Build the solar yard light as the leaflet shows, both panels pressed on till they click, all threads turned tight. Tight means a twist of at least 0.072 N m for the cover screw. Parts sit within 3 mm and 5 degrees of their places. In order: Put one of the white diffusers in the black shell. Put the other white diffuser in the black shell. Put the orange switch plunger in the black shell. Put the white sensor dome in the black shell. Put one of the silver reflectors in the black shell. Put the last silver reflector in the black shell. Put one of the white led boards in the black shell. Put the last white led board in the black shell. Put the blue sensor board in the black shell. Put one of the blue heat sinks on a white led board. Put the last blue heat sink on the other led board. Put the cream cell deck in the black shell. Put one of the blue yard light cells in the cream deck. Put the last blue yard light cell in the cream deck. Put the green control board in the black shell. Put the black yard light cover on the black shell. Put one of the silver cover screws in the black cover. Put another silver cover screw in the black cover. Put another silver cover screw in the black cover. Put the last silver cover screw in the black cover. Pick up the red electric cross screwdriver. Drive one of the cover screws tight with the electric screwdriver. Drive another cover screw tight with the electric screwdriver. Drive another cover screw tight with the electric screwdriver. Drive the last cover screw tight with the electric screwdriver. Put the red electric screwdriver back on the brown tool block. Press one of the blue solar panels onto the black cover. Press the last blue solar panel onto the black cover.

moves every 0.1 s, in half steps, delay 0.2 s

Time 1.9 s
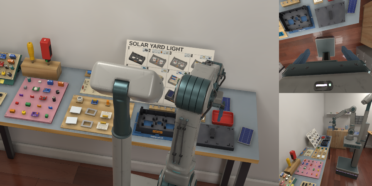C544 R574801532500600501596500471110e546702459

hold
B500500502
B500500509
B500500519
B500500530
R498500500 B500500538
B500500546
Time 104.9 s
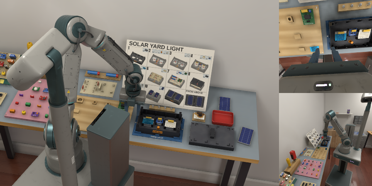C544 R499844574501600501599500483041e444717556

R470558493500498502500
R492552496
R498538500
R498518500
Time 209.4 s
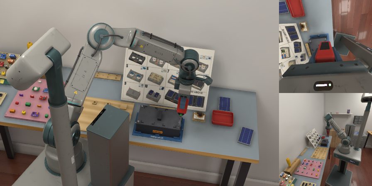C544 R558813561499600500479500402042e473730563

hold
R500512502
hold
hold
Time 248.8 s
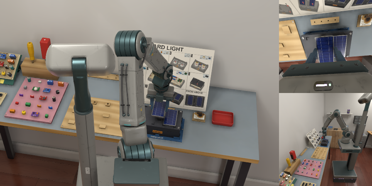C544 R530841581500600500598500482055e498716532

R488518500
hold
hold
hold
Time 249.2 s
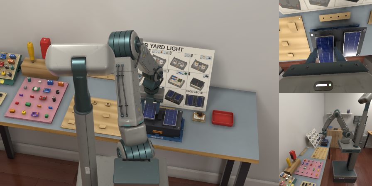C544 R524845580500600500598500482055e496717534

hold
R498504502
R496508504
R496514504
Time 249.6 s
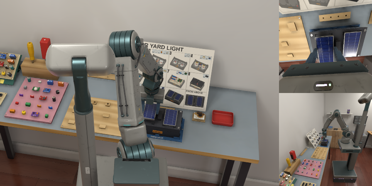C544 R524845580500600500598500482055e496717534

R500518502
R502522500
R500520500
R500516500
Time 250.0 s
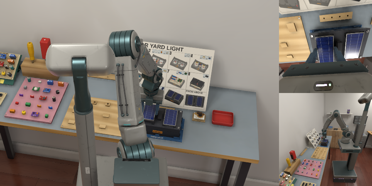C544 R524848581500600500598500482055e496719537

R500512500
R500512500
R500516500
hold
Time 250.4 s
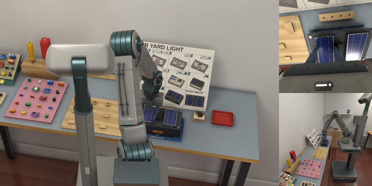C544 R524850581500600500598500482055e496720538

hold
R500508502
R500504502
R500500502
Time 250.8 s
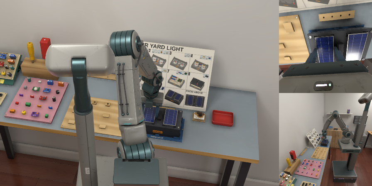C544 R524851581500600500598500482055e496720538

R500496502
hold
hold
R500500500
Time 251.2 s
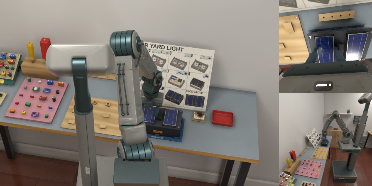C544 R524851581500600500598500482055e496720538

hold
hold
hold
R500500500500500500510
R500500500500500500505
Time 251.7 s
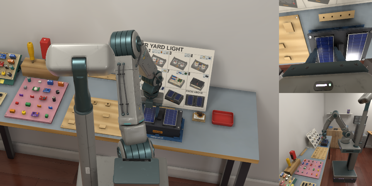C544 R524851581500600500598500482055e496720538

hold
hold
R500492500
R500476500
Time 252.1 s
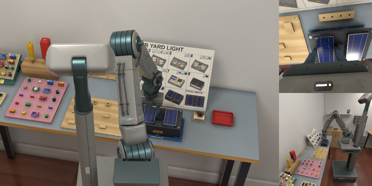C544 R524851581500600500598500482060e496720538

R500454500
R500430500
R500420500
R500426500
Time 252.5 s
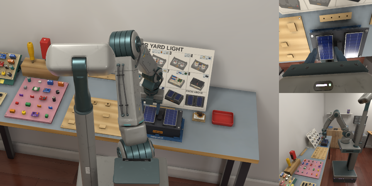C544 R524839581500600500598500482060e496715531

R500442500
R500460500
R502476500
hold
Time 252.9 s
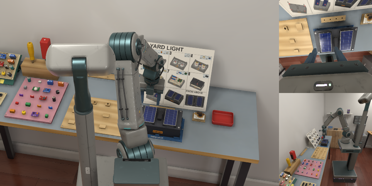C544 R524828581500600500598500482060e496710522

R500498502
hold
hold
hold
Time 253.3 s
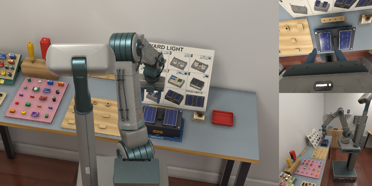C544 R524827581500600500598500482060e496710521

hold
hold
hold
hold
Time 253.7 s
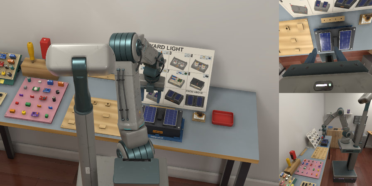C544 R524828581500600500598500482060e496710521

hold
hold
hold
hold
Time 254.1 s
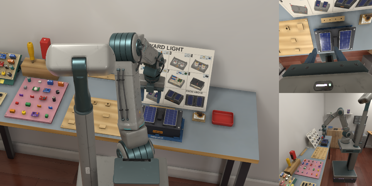C544 R524828581500600500598500482060e496710521

done
